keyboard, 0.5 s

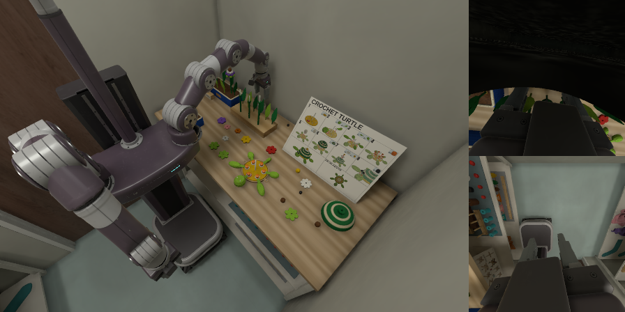R -239 753 130, 1 100 -1, -64 0 -77, 44. L 127 752 1034, 8 100 6, 61 0 -79, 68. Base. Camera 876, -4 79 61, 100 4 0

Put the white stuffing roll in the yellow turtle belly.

L> a1 f16 k1 j1
